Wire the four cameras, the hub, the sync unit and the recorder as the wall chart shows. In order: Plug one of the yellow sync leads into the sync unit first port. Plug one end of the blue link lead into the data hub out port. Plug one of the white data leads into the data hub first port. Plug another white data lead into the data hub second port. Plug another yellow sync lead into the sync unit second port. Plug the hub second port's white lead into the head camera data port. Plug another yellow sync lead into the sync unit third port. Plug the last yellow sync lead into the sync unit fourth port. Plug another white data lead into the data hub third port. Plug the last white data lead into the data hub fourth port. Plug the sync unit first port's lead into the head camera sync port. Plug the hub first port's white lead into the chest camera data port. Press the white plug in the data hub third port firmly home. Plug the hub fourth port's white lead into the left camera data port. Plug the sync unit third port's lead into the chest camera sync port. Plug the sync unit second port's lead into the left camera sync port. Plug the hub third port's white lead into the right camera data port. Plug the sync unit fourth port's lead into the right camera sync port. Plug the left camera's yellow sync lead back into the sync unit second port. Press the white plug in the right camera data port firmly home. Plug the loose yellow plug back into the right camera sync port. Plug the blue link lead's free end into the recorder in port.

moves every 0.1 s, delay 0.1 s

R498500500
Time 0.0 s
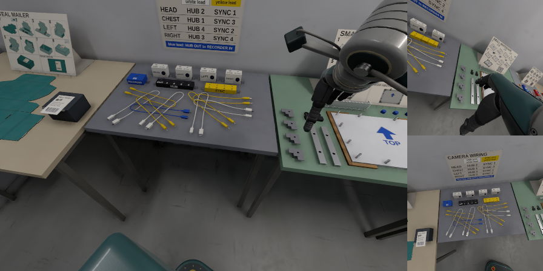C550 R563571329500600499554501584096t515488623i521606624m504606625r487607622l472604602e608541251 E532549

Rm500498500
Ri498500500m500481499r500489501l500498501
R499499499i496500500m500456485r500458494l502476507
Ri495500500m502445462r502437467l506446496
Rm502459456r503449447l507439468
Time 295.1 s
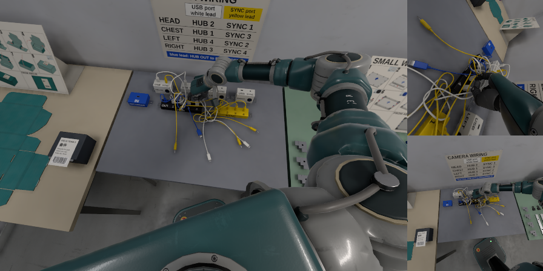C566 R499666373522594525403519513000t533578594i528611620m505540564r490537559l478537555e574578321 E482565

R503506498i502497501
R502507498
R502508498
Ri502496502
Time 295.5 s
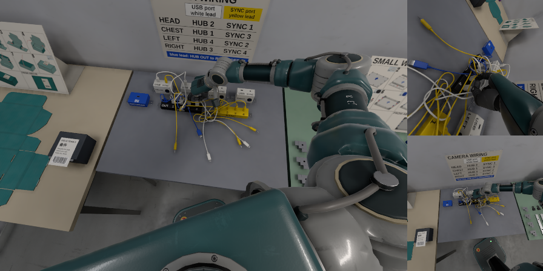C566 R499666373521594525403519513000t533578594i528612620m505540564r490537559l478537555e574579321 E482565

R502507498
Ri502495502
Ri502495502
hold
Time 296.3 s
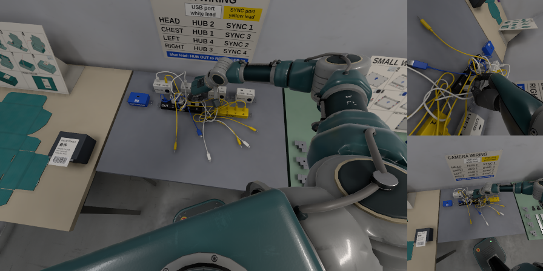C566 R499667373521595525402518513000t533578594i529609622m505540564r490537559l478537555e574579321 E482565

R504507498
R505507498
R504508498
R504509498i502498500
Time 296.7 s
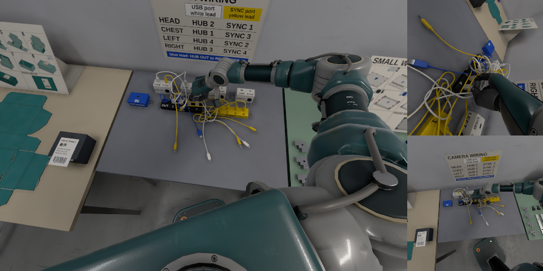C566 R500667373520595525402518513000t533578594i529610622m505540564r490537559l478537555e574579320 E482565

R504510498
R504511498
R503511497i501496501
R503511497i501495502
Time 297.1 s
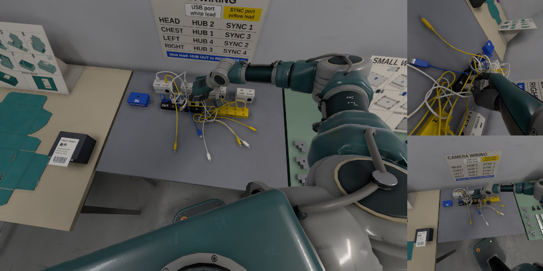C566 R500667373519595525402517513000t533578594i529612620m505540564r490537559l478537555e575579320 E482565

hold
Ri502494502
Ri502493503
hold
Ri502493503
R502510498i502493502
R501507498
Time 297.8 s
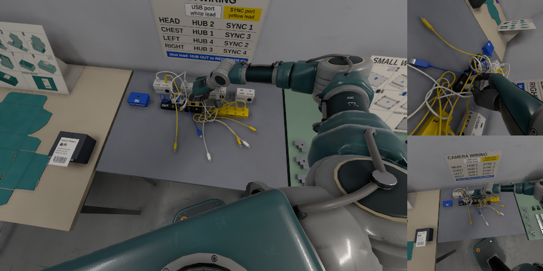C566 R500667373519595525402516513000t533578594i528611621m505540564r490537559l478537555e575579320 E482565

R500503499
R500499499i502492502
R499495499i502493502
R500490499
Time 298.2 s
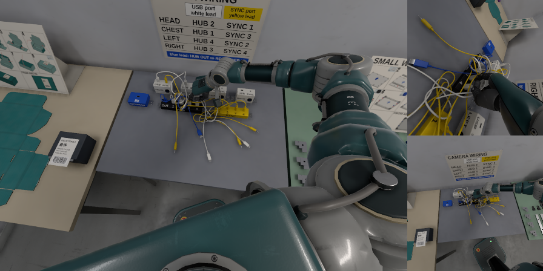C566 R501666372522594525403519513000t533578594i530606622m505540564r490537559l478537555e575578320 E482565

R499486500i500501500
R499487500i499505499
R499491499i498505499
R500489499i499503499
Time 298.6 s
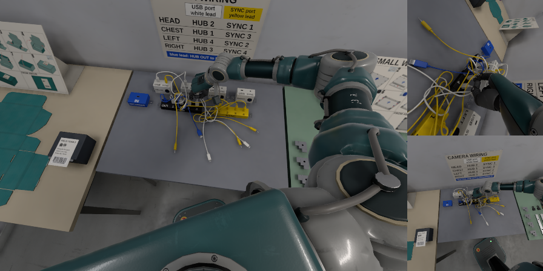C566 R501662373524594525403521513000t533578594i530608622m505540564r490537559l478537555e575576320 E482565

R501484498
R503477495
R505474490i500501500
R508471485
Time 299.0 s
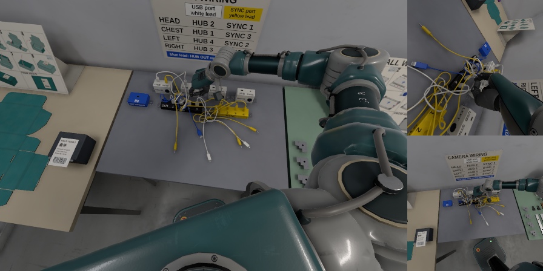C566 R502655372524594525403521513000t533578594i529609622m505540564r490537559l478537555e578574319 E482565

R510471480
R510474478e519485491
R509479479e517486491
R506486484
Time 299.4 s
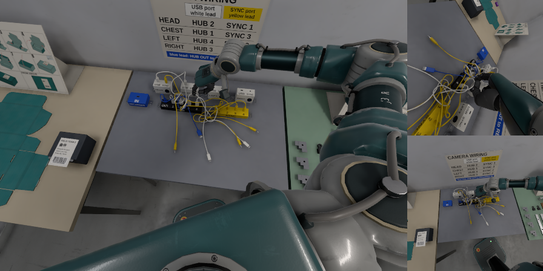C566 R506643364524594525403521513000t533578594i529610622m505540564r490537559l478537555e587567315 E482565

R504491490
R501496495
hold
R499500498
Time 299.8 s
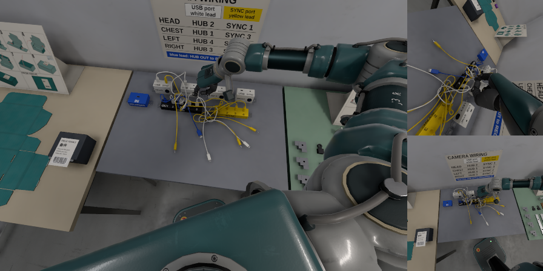C566 R507641361524594525403521513000t533578594i529610622m505540564r490537559l478537555e589566314 E482565

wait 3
Rt500498502i499500500
Rt499485516i496499501m500501502
Rt493453531i491497502m501501505r500501501
Rt486426528i489496502m501502507r500501503l501500501
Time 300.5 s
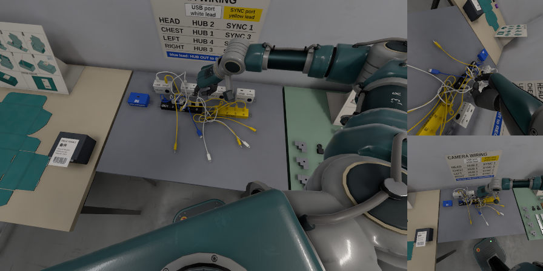C566 R507641361524594525403521513000t532570604i527610622m505540565r490537559l478537555e589566314 E482565

Rt486429513m501501506r500502506l501501503
Rt488452499i494497501m500502505
Rt494477495m500502504l501500502
Ri499500500l501500501
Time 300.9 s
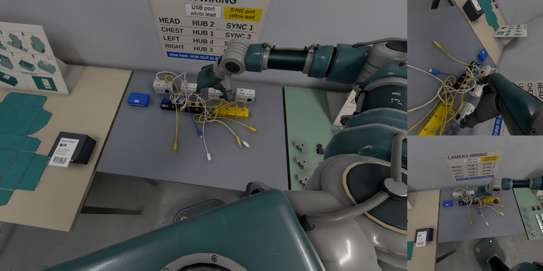C566 R507641361524594525403521513066t517493625i516605624m506542573r490539565l478538558e589566314 E482565

Rm500501501r500501501l501501501
Rl500501501
hold
Rl500500501
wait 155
R499499496499500500500t500508502i500498501
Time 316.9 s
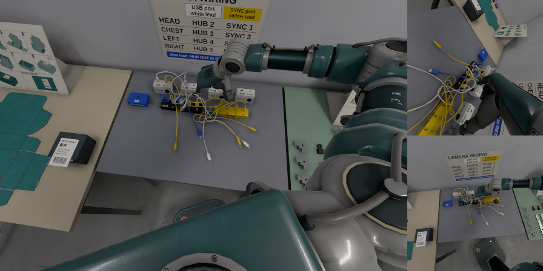C566 R507641361524594525403521513072t515488623i515606624m506544574r490540566l479539560e589566314 E482565

R499498493497500501500t500514502i500492502
R498497488495499502500t500515500i500489502
R498497483492497503500t500512495i500488501
R497501476489496504500t500511488i500488494
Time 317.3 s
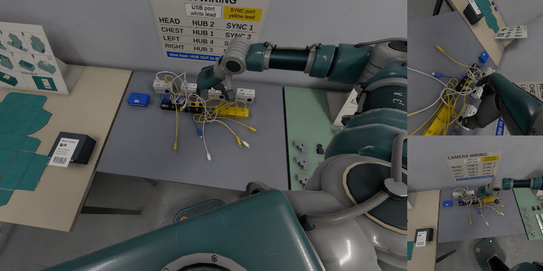C566 R507641357521596519402519510050t515504623i515594626m506544574r490540566l479539560e590565313 E482565

R497506472487496505500t500511484i499490490
R497514468485495505500t500510487i500489484
R497521468484495505500t501511492i501490487
R496530467483494504500t501510497i501490492
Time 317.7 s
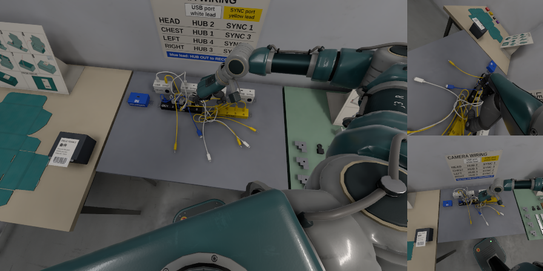C566 R505645346514599502401514502031t516516608i515580612m506544574r490540566l479539560e591567312 E482565

R496534467483494504500t501511499i501490497
R496536467483493503500t501508500i501489500
R496534467483493503500i501495500
R496532467483493503500t501503500i501495500e486521502
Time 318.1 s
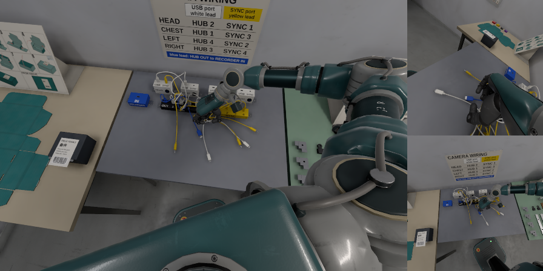C566 R504658332510597480401508490012t517528606i517567608m506544574r490540566l479539560e588574312 E482565

R497530467484494502500t499494500
R497528471486494501500t500497499i501494498m500500498r500500498l500501498
R498526475489495501500t500501500i500499500m500499500r500500501l500501500
R498522483492496500500t500503500m500500501r500500501
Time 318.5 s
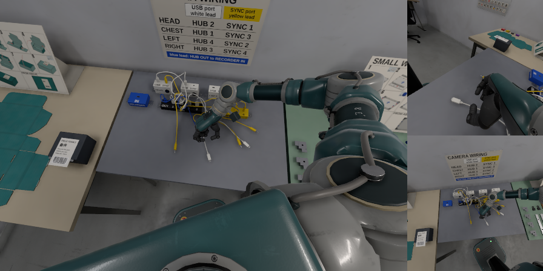C566 R503670319510591460402502480012t517526606i518563607m506544573r490540565l478539559e582583312 E482565

R499518488495498500500t500500501i500501501m500500501r500500501l500500501
R499512494t500502499i500497499m500500499r500500499l501500499
R500507497t500501500i499500500m500501500r500500499l501499500
R500503499m500500501r500499500
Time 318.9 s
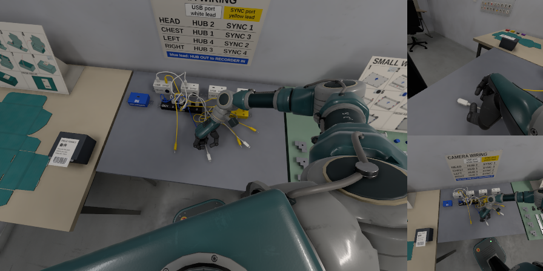C566 R503677315510588454403500477009t517529606i518562607m506543574r490540566l479540559e579589312 E482565

Ri500502501m500500501r500500501
hold
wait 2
R500502496500499500500
R501506492
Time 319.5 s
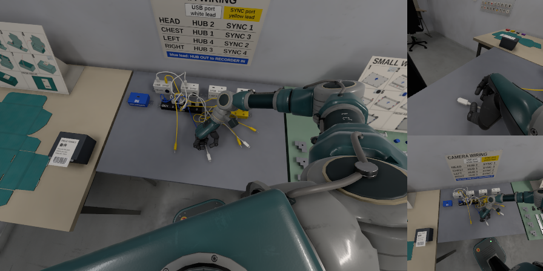C566 R503678315510588455403500477009t517530606i518564608m506543575r490540567l479539560e578590312 E482565

R502512488500499500500
R503515487500499499500
R502514490
R501512494501499500500
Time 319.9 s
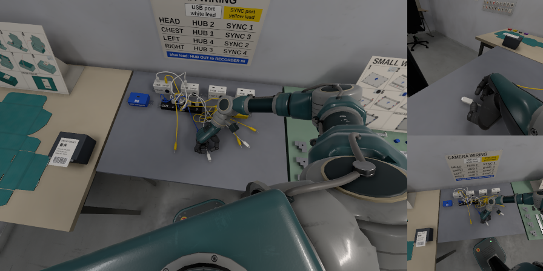C566 R504683310512588454403500476009t517530606i518564608m506543575r490540567l479539560e578593310 E482565

R500510497
R500508498
R499506499
R499504499
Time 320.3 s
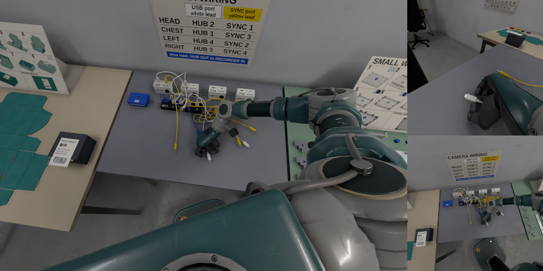C566 R504687310512589455403500475009t517530606i518564608m506543575r490540567l479539560e577595309 E482565

hold
R500501499
Rt500505500i500495500
hold
Ri500495500
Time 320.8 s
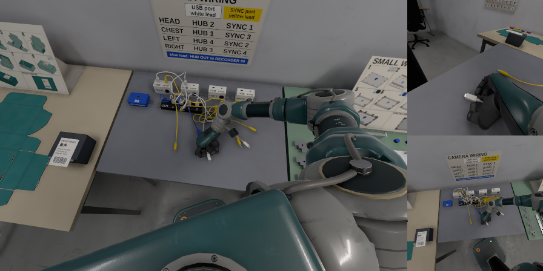C566 R504687310512589455403500475006t518532606i518562608m506543575r490540567l479539560e576595309 E482565

Ri500495500
Rt499498500i500499500
Rt500501498i501497498m500500498r500500498l500501499
Rt500504497i501495497m500500497r500500497l500500497
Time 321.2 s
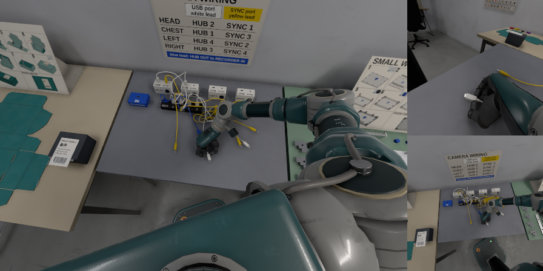C566 R504687310511589455403500475003t518533606i518559608m506543575r490540567l479539560e576595309 E482565

Rt500506497i501494497m500500497r500500497
Rt500504499i500495499m500500497r500500497l501500497
Rt500505499i501494498m500500497r500500497
Rt500506498m500500497r500500497l501501498
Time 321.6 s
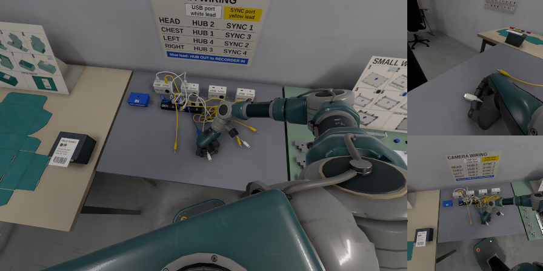C566 R504687310512589455403500475002t518534606i518558607m506543571r490540563l479539556e576595309 E482565

Ri501493497m500500497r500500497l500500498
Rm500500497r500500497l500500498
R500500499t501511494i502489494m500500497l500500498e499498503
R500498499t502515492i503485491m500500497r500501498l500501498
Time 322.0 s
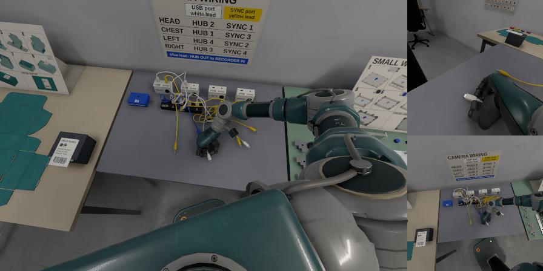C566 R504687310512589455403500475002t518534606i518558608m507543566r490540559l479540553e576595310 E482565

R500495500
R499490500m500501498r500501498l500501499
R499483502501500500500t501511495i502490494m500501498l500501499
R499476504503501501500t501508497i501492496r499501498
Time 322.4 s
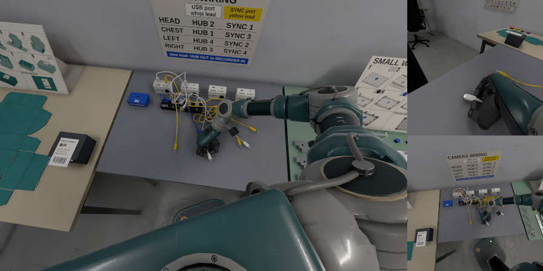C566 R504683310512589456403500475002t518534606i520558608m507544563r490541557l479541552e578592310 E482565

R500472508506502502500m500501499l500501499
R501471511509502502500r499502499
R501472515512502503500
R501474518515503504500e519478497
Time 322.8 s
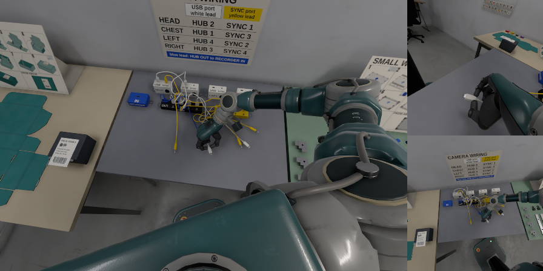C566 R504673315509593464403500477002t518534606i519558608m507545562r490542556l478542551e583587310 E482565

R502479520517504504500
R502487521518504504500
R502493521519504504500
R502496521519505504500
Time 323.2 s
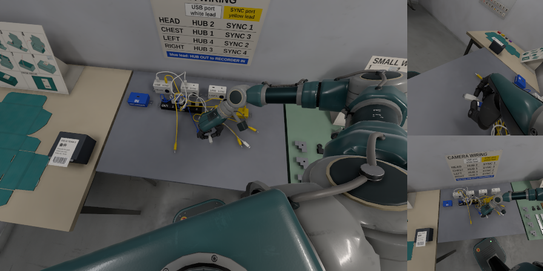C566 R505666326501600491401499483002t518534606i519558608m506545562r490543556l478542551e592578308 E482565

R502496520519505503500
R502496519519504503500
R500493519519504503500
R500490519519504503500
